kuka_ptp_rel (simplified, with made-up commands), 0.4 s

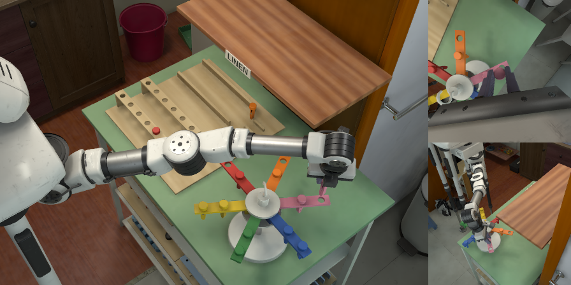R joints 30 107 97 22 95 103 87, 815 -414 271, 24 20 -95, 71 -71 3, 23. Torso joints 633. Camera 84 -879 1411, 39 50 -77, 80 -60 1

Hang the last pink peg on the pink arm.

PTP_REL {A1 0.22, A2 -0.98, A3 0.14, A4 -0.29, A5 0.05, A6 -0.72, A7 -0.04}
GRIP(0.2)
